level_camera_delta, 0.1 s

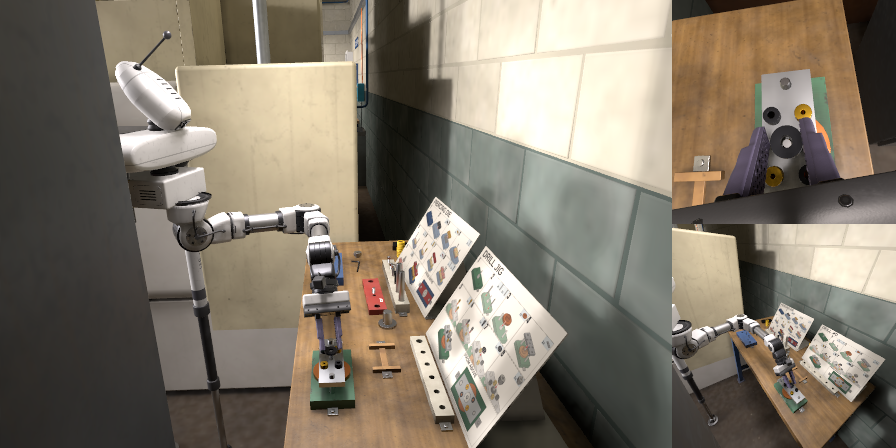R -28 595 892, 10 77 -63, -99 0 -15, 29. Camera 699, -1 32 95, 100 3 0

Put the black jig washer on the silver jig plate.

R500503501500500500472
